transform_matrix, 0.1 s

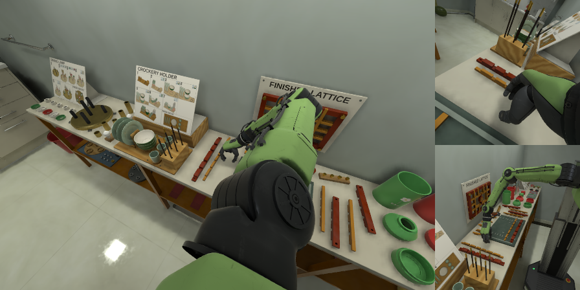R 247 -569 54, -7 16 -99, 100 7 -6, 35, tips 15 22 124, 24 72 125, 6 72 125, -10 40 66. Base. Head -65 48. Camera 83 -72 746, 28 -61 -74, -91 -42 0
matrix: -0.061 0.996 -0.069 0.247 0.985 0.071 0.156 -0.569 0.160 -0.059 -0.985 0.054; gripper: 0.035; thumb: 0.015 0.022 0.124; index: 0.024 0.072 0.125; middle: 0.006 0.072 0.125; ring: -0.010 0.040 0.066
base: 0.000 0.000 0.000
head: -1.134 0.837

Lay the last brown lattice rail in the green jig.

matrix: -0.061 0.996 -0.070 0.247 0.985 0.071 0.156 -0.569 0.160 -0.060 -0.985 0.054; index: 0.023 0.072 0.125
base: 0.053 0.000 0.000
head: -1.131 0.838
